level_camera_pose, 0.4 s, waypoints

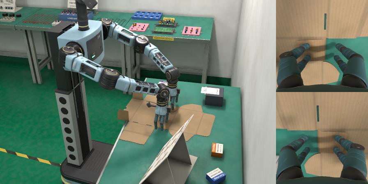R 110 1166 1522, -1 100 -4, 36 4 93, 65, tips 19 -42 131, 19 39 131, -19 40 131, -19 -42 131. L 190 1167 1728, 2 100 3, 36 -4 93, 65, tips 19 42 131, 19 -39 131, -19 -40 131, -19 42 131. Base. Camera 1193, -1 53 85, 100 2 0
R528792631499600496536504593065t500500500i500500500m500500500r500500500 L547792682502600503536496593065t500500500i500500500m500500500r500500500 B500500500

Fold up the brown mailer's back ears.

R527774629498600495536506593073t500499500i500507501m500504500 L548774684502600505536495593074i500492501m500497501r500501500
